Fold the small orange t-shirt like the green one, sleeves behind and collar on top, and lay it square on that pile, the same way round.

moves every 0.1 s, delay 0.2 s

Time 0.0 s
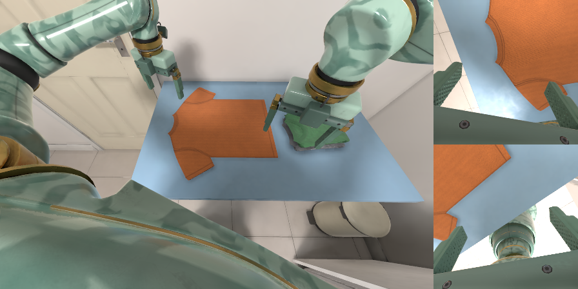C557 R545573304500600499591500459110e606512265 L458581357500600501591500458110e397542320 E525558

hold
B502498505
B506493518
R501500500 L500500500 B512487535
R501500500 L501500500 B517482549
B520479558
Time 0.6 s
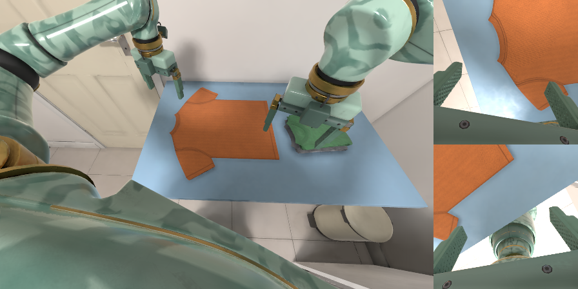C557 R545573304500600499591500459110e606512263 L458581357500600501591500458110e397542322 E525558

B522478562
B521479559
B518481551
B513486538
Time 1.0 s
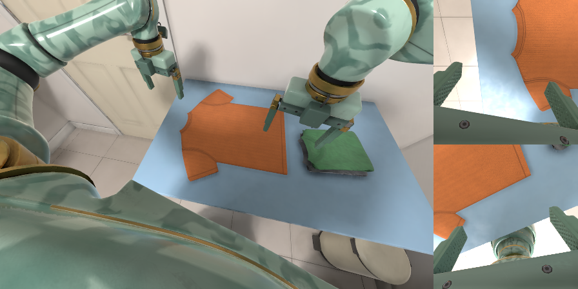C557 R545573304500600499591500459110e606512265 L458581357500600501591500458110e396542320 E525558

B507492522
hold
hold
hold
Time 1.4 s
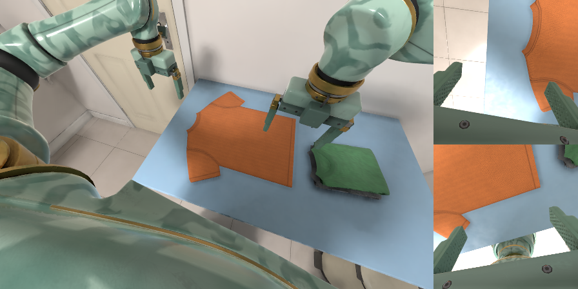C557 R545573304500600499591500459110e606512264 L458581357500600501591500458110e396542320 E525558

hold
hold
hold
E499500
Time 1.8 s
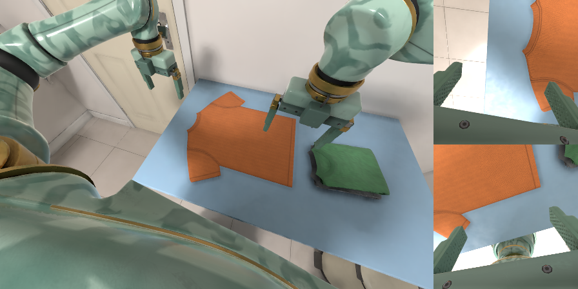C557 R545573304500600499591500459110e606512265 L458581357500600501591500458110e397542320 E525558

E484499
E456497
E427495
E413493
E421494
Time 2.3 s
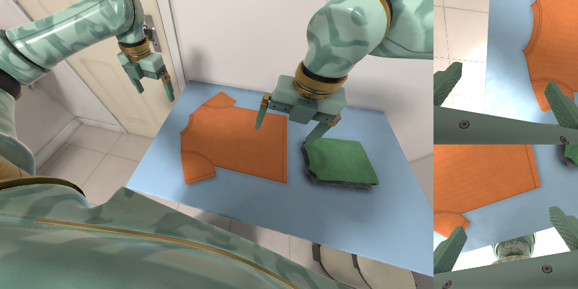C557 R538573308500600499595500469110e602512275 L446581352500600501595500468110e388542309 E519557

E448496
hold
hold
hold
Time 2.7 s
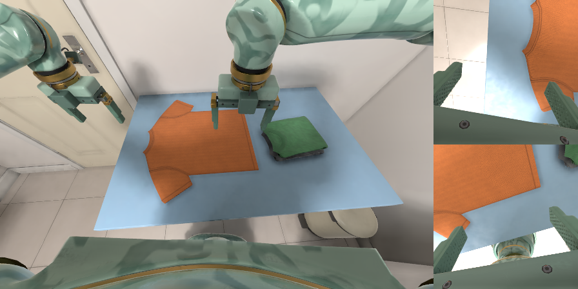C556 R514574315500600499600500499110e586513304 L413582329500600501600500498110e372542271 E501556

hold
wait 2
R503504499500500500490 L507503494500500500490
R506509498500499500480 L514507488500499500480
R508513498 L519510484
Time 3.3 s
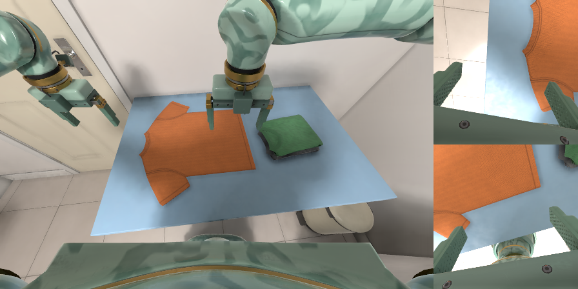C555 R513574315500600499600500501110e584513306 L412582327500600501600500500110e371542268 E500556

R508515498500499500490 L523511482500499500490
R509517498500498500500 L525513479500498500500
R511519498501498500490 L527515477500498500490
R511521498 L529516476499498499500
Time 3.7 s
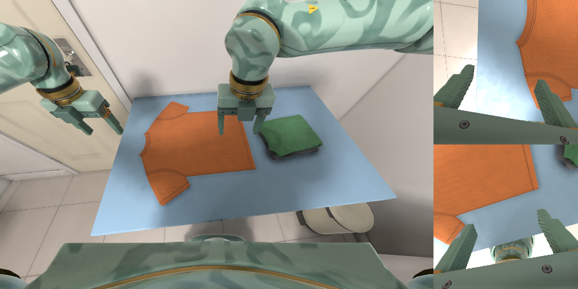C555 R516579315500600499600500503080e587516306 L419586321500600501600500502080e371544268 E500556

R511522498500498500490 L529517476499498499490
R510523498500498500500 L529519476
R510524497500498500490 L529520475500498500490
R510525497500498500500 L528520476500497500500
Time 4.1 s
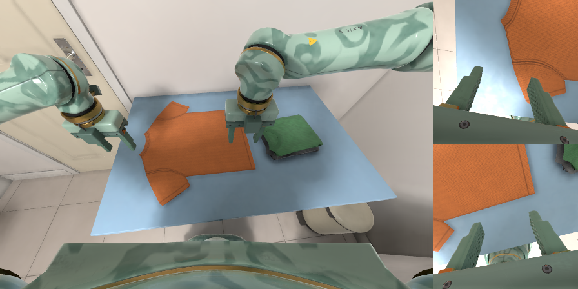C555 R520588314500600499600500505060e591521305 L432593311500600500600500505060e372546270 E500556

R509525498501498500490 L527520476499498499490
R508525498501498500500 L524520478499498499500
R507525498 L521520480
R506523499 L519519482
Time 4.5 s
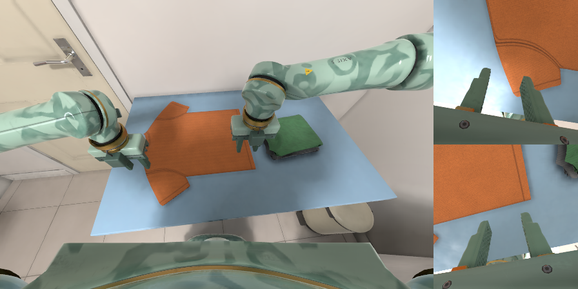C555 R525601313500600500600500509040e595528305 L445604300500600500600500509040e377553276 E500556

R506522498 L517518484
R505521498 L515517486
R504519499 L513516487
R502517499 L511514489
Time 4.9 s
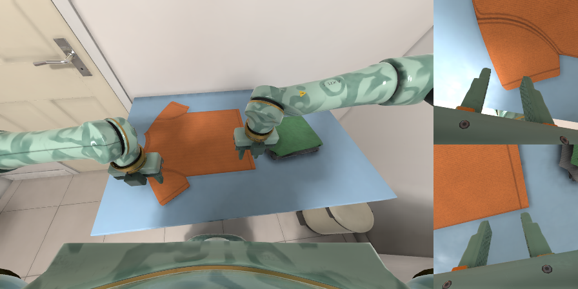C555 R527610313500600500600500509040e596533305 L453612293500600500600500509040e381559280 E500556

R502515499 L509512491
R502512499 L507510493
R501509499 L505508494
R501505499 L502504496
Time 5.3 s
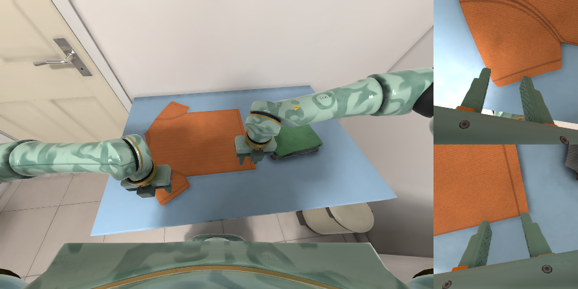C555 R529618313500600500600500509040e596538305 L458618288500600500600500509040e386564282 E500556

hold
L500500500
hold
hold
R500501500 L500500500
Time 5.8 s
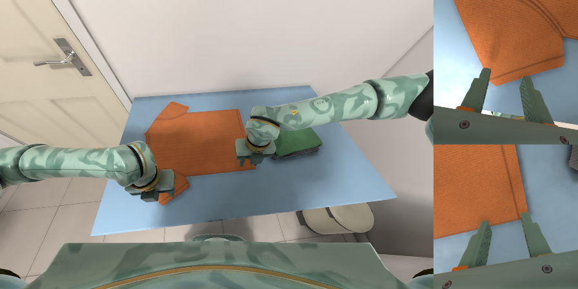C555 R529621312500600500600500509040e596539305 L459621287500600500600500509040e387567282 E500556

R500503500 L500502500e500505497
R500505499 L500505499
R500506499 L500507499
R500508500 L500508500
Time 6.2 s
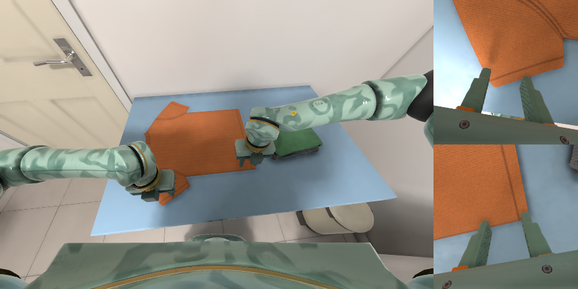C555 R529622312500600500600500509040e596540305 L459622287500600500600500509040e387567281 E500556

R500509500 L500509500
R500509499 L500509499
R500507499 L500507499
R500505500 L500505500
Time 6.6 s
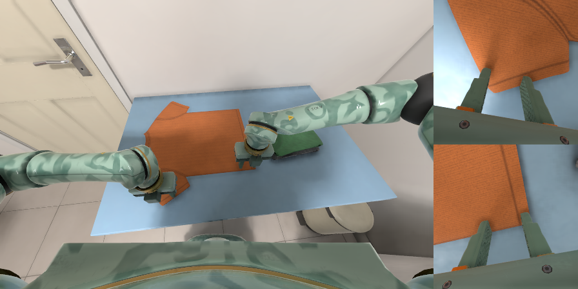C555 R529626312500600500600500509040e596542305 L459626287500600500600500509040e387570280 E500556

R500503500 L500504500
hold
R500502500
hold
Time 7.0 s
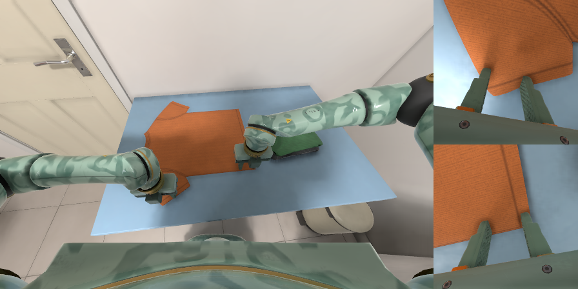C555 R529627313500600500600500509040e595543306 L459627287500600500600500509040e387571279 E500556

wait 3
R499501500500499500490 L500502500500499500490
R497501500500499500490 L500502500500499500490
R497501499500500500496 L500502500500500500490
R497501499500501500490 L500502499500500500490
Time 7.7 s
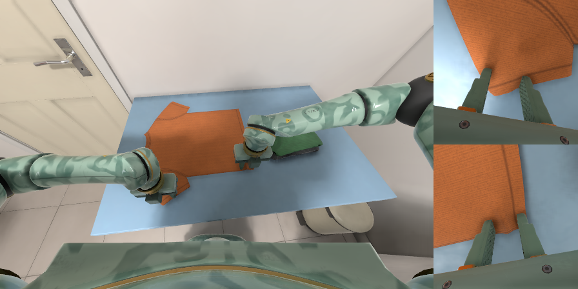C555 R529627313500600501599500510030e595543306 L459627287500600500600500510031e387571279 E500556

R497501499499500500490 L500502499500500500490
R497501499499500500493 L499502499500500500493
R497501499
R497501499500500500496 L500502500499500501495
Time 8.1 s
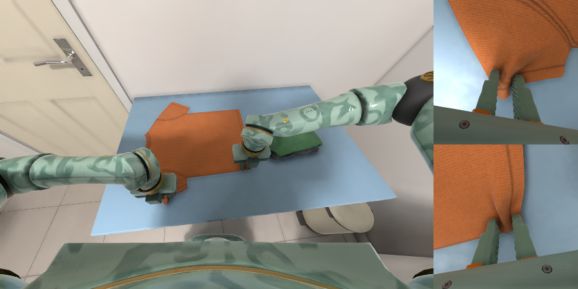C555 R527627312500600500600500510014e593543306 L459627287500600501600500510014e387571279 E500556

R497501499
R497502500500500500495 L499502500500500500495
R498501500500500500495
R498501499
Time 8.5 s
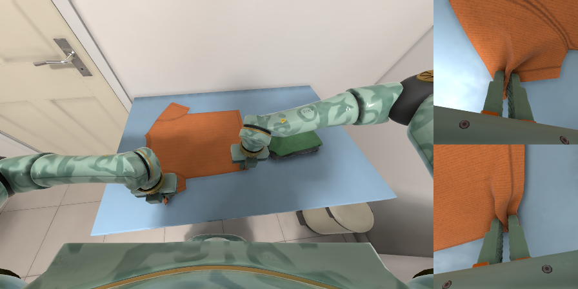C555 R526627312500600500600500510004e592543307 L459627287500600500600500510004e387571279 E500556

hold
hold
R500501499500500501490
hold
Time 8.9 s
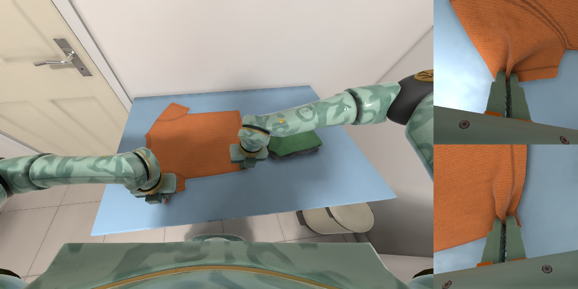C555 R525627312500600500600500510004e592544307 L459627287500600500600500510004e387571279 E500556

hold
hold
hold
R500499500498500500500 L499497501499500500500
R500496501 L499492502498500500500
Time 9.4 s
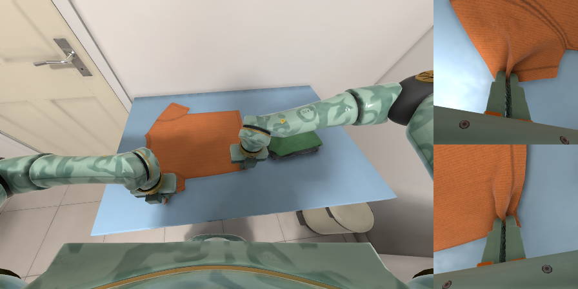C555 R525627312500600501600500509003e592544307 L459627287500600500600500510004e387571279 E500556

R500494502498500499500 L500488504498500500500
R500493501497500499500 L500487505498500500500
R500493502497500500500 L499486506497500500500
R500493503497500500500 L499485508497500500500
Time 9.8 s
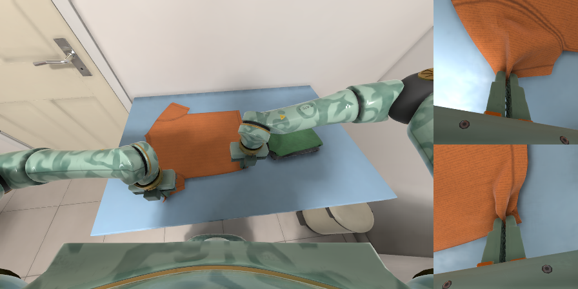C555 R525626313500600498600500509003e592543307 L459623288501600498600500509004e387569280 E500556

R500493503497499500500 L499484509497500500500
R499492504497499500500 L499484510497500500500
R499492505497500499500 L499484512496500500500
R500492505497500499500 L499484514496500500500
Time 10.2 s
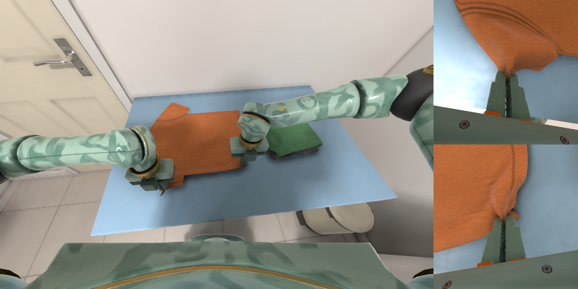C555 R525623314500600493600500510003e592541307 L459617292501600493600500509004e387564283 E500556

R500492506496500500500 L499484515496500500500
R500493506496500500500 L499484517496500500500
R500493507496500499500 L498486519496500500500
R499493508496500499500 L498487521496500500500
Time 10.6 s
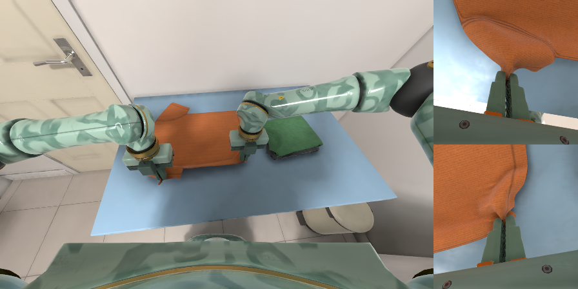C555 R525619317501599487600500510003e591539308 L458610298501599487600500509004e387558286 E500556

R499494508496500500500 L498489522496500499500
R499495509496500500500 L498491523496500499500e506497506
R499496509496500500500 L498493524496500500500e508498508
R499497509495500499500 L497495525496499500500e509497509
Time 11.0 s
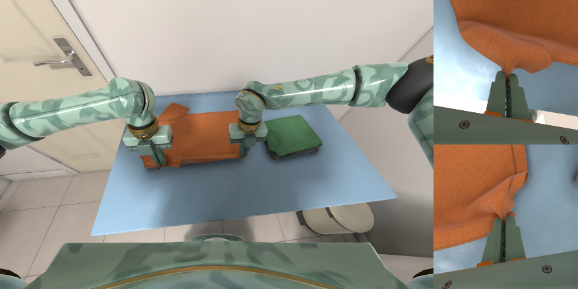C555 R525617320502598481600500510003e589538308 L457604308502598480600500509004e389554289 E500556

R500498510495500499500 L497497525496500500500e510498509
R500498510496500500500 L497499524496500500500
R500499509496500500500 L498502523497500500500
R499500508496500499500 L498504523497500500500
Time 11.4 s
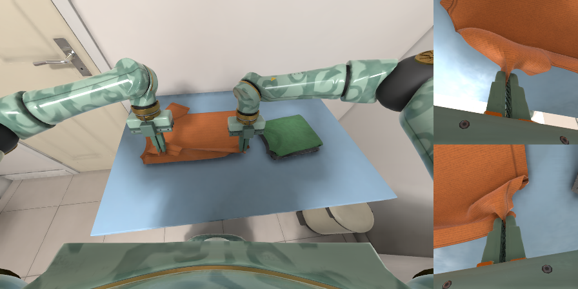C555 R524615325503596474600500510003e585538309 L456602319503596473600500509004e393553293 E500556

R499502508496499499500 L498506522496500500500
R499502508496499500500 L498507520496500500500
R500503507496500500500 L498509519497500500500
R500503506496500500500 L498510517497500500500
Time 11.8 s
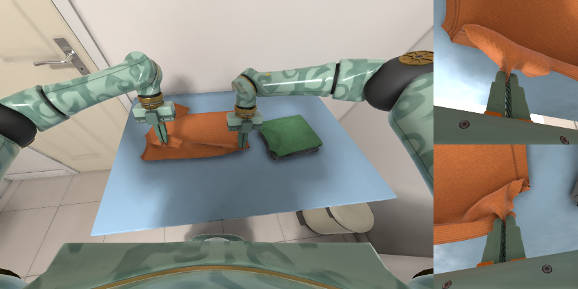C555 R524616329503595468599500510003e581538311 L455604329503594467600500510004e399553297 E500556

R500503506497500499500 L498512515497500500500
R500504506497500499500 L499512514497500500500
R499504504497500500500 L499512513497500500500
R500504504497500500500 L499512511497500500500
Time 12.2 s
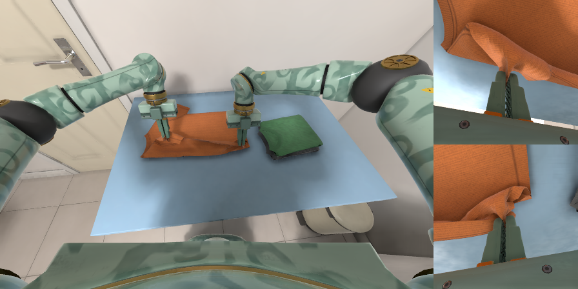C555 R524617332504592462600500510003e576540312 L454609336504592461600500510004e405555301 E500556

R500504503497500499500 L499512509498500500500
R500504502497500499500 L499511507498500500500
R500504502497500500500 L499510506498500500500
R500504502498500500500 L500509505498500500500
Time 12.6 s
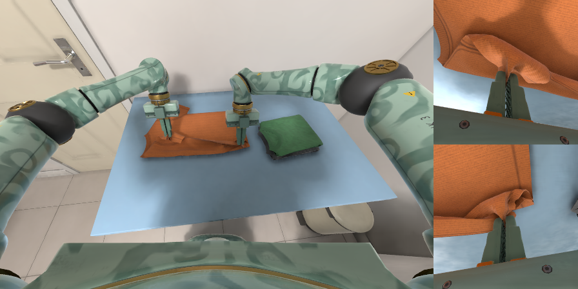C555 R523619334504590457600500510003e572542312 L454615341504590457600500510004e412558303 E500556

R501503502499500500500 L500509504498500500500
R501502502499500499500 L500508502498500500500
R501501501
L500501500
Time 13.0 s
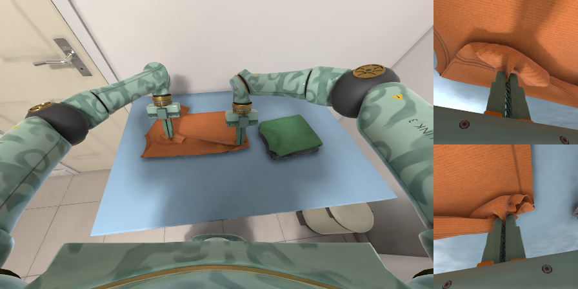C555 R524621335504589455600500509003e569544312 L454619344504588454600500510004e417560305 E500556

R501499499500500500500
hold
R500500500
R500500500
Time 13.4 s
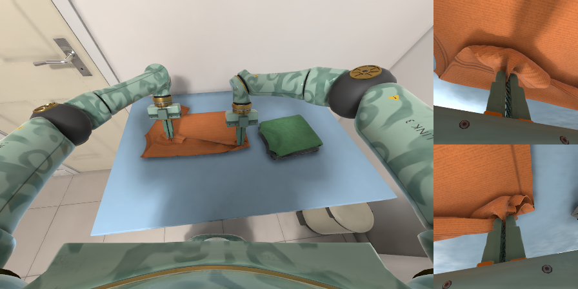C555 R524621335505589454600500509003e568545312 L454620344504588453600500510004e419560305 E500556

hold
hold
R500499498 L500498498
R499498496499499500500 L500497497
R500498494 L500495494
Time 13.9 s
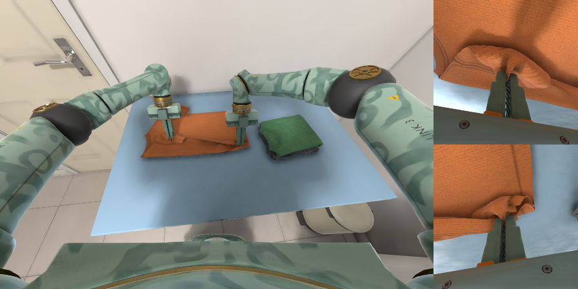C555 R524621335505589454600500509003e568545312 L454620344504588453600500510004e419560305 E500556

R501497493 L501493491
R501496491 L501491489
R501496490 L501490488
R501496490 L501490488
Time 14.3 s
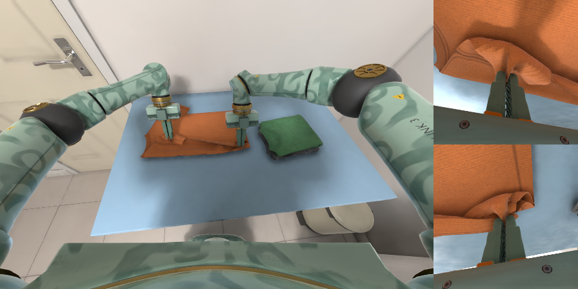C555 R524620332505588453600500510003e570544312 L454617340504588454600500510004e414559304 E500556

R501495490500500501500 L501490488e489499496
R501496491 L501491489
R502497492 L501493491
R501497494 L500494494
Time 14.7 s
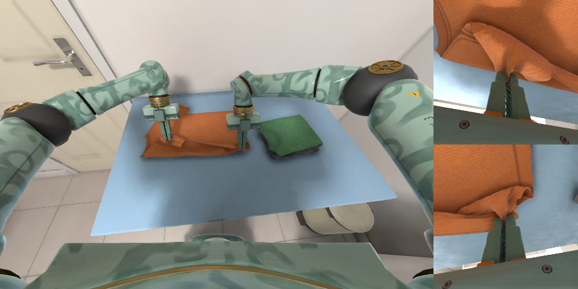C555 R524619328504588454600500510003e574542312 L454613336504589454600500510004e410558302 E500556

R501498497 L500496496
R500499498
R500499499
hold
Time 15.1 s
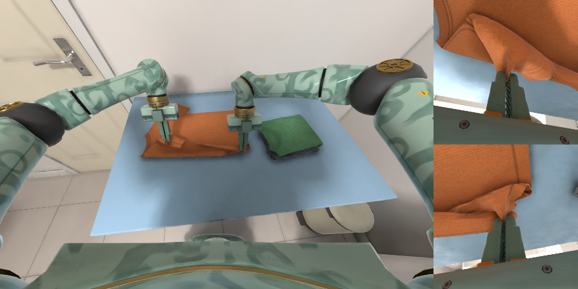C555 R525618326504588453600500510003e576542312 L455611333504588453600500510004e408557302 E500556

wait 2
L500497497
R500499498 L500495494
L500492490499500500500
R500499497499500500500 L500489487498500500500
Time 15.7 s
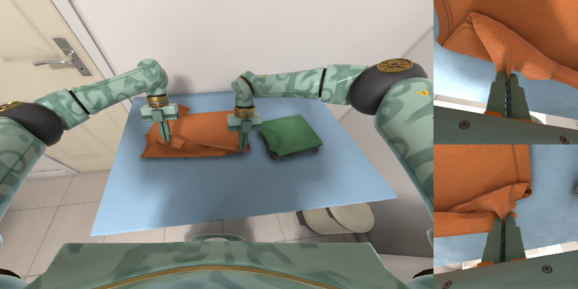C555 R525618326504588453600500510003e576542311 L455610333504588453600500510004e407557301 E500556

R501499496 L499486484498500499500
R501498496 L500486481498500499500
R500497496499500500500 L500487479498500500500
R500498495 L500488478498500500500
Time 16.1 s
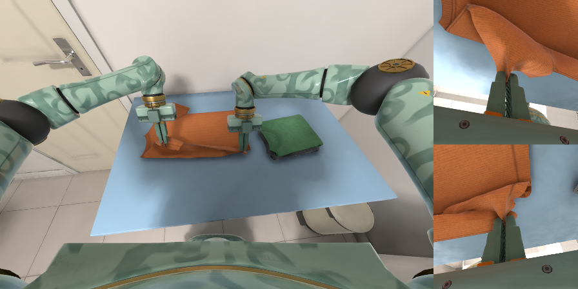C555 R525617325504588452600500510003e577542311 L454606327505587452600500510004e403554300 E500556

R500499495499500499500 L501489479497500500500
R500498496 L501491481497500500500
R500498497499500500500 L501493483498500500500
R501499497 L500495486
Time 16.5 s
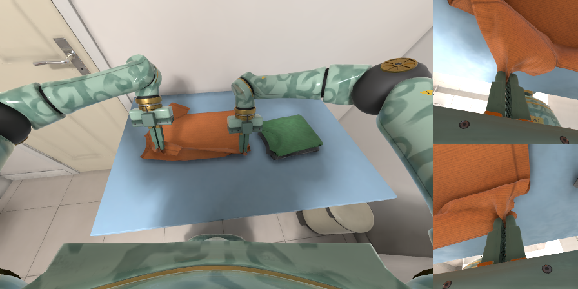C555 R525617323505587451600500509003e577541311 L455601318505586449600500510004e398551298 E500556

R501499497 L501497490499500500500
L501499494
L500499497499500500500
hold
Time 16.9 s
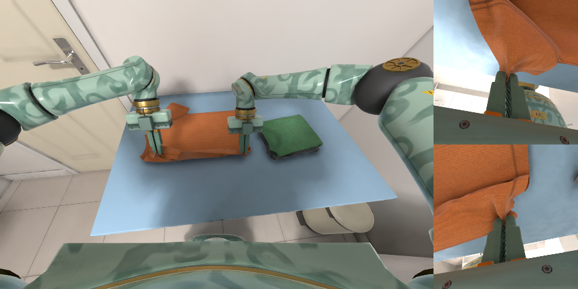C555 R525616322505587451600500509003e578541311 L455599312505585448600500510004e396549296 E500556

hold
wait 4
R500500499 L500502500
R500501499 L500504500
R500502500499499500500 L500506501e502508499
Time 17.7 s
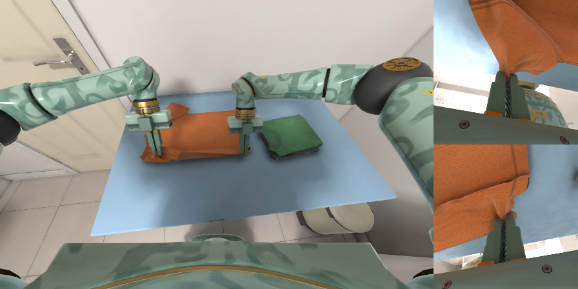C555 R525616322505587451600500509003e578541311 L455599312505585447600500510004e395549296 E500556

R500502500 L500508502
R500502500 L501510503499500500500
R500503501499500500500 L501510504
R500503501 L501512505499500500500
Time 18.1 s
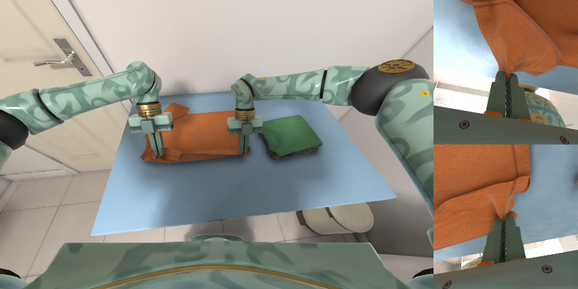C555 R525618323505586450599500510003e577542311 L455603313505585447600500510004e396552296 E500556

R500503501 L500513507
R500503503 L500514510499500500500
R500504504499500500500 L500515513498500500500
R500504505 L499516516498500500500
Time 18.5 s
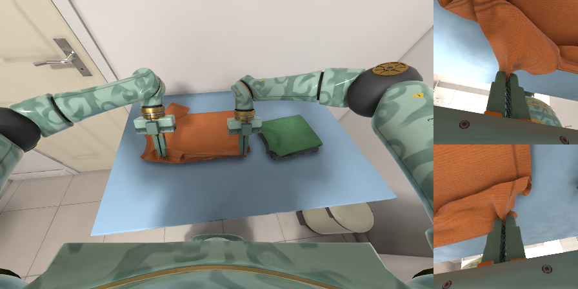C555 R525619324505586449600500510003e576543312 L455610317505583445600500510004e400556298 E500556

R500504505 L499515517498500500500
R499503505500500499500 L499513516
R499503505499500499500 L499512515499500500500
R500502505 L499510514499500500500
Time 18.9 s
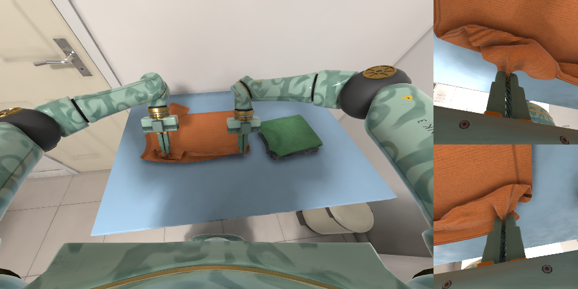C555 R525621326505585448600500510003e574545312 L455615323505581442600500510004e405559300 E500556

R500502504 L499509514499500500500
R501502504 L500507513
R501501503500501500500 L500506511500500500500
R501500503 L499505510499500500500
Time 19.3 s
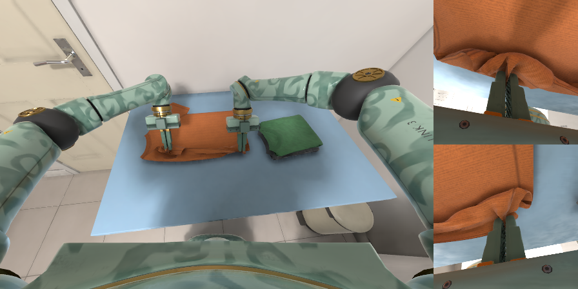C555 R525622328505585447600500510003e570546312 L455620330506580440600500510004e414562303 E500556

R501500502 L500504509
R502500502501501499500e502504500 L500503507
R502500503 L499501504
L500500502
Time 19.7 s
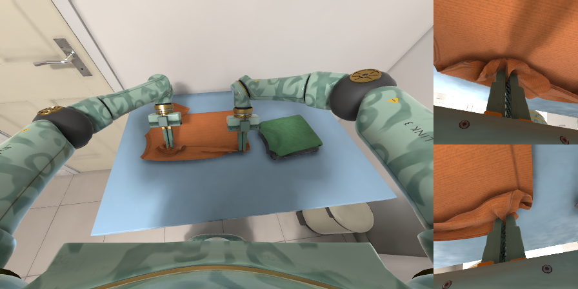C555 R525622330505585447600499508003e570547312 L455622334506579439600500510004e419562305 E500556

hold
hold
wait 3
R498499497
R497499496499499500500
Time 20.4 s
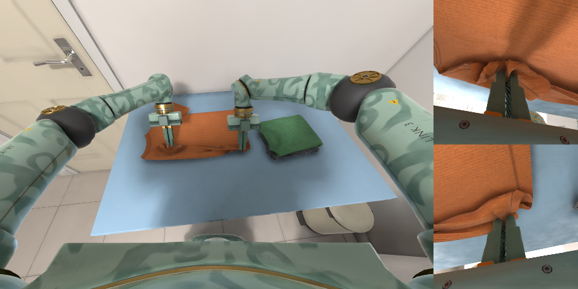C555 R525622330505585447600499508003e570547312 L455622335506579439600500510004e420562305 E500556

hold
hold
R500500500
hold
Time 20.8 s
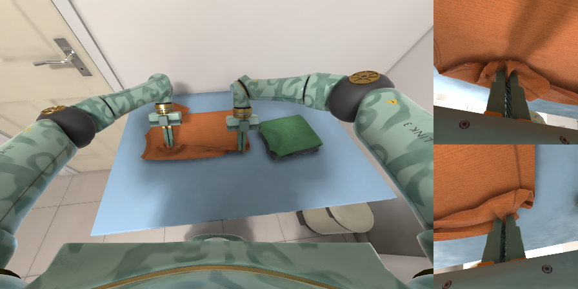C555 R524622329505584447600499508003e569547312 L455622335506579439600500510004e420562305 E500556

R500500500501500501500 L499500501
R500500500503500501500 L499500503501500500500
R500500500504500500500 L500500506502500500500
R500500501506500500500 L500500508503500501500
R500501501507500501500 L499500509503500501500
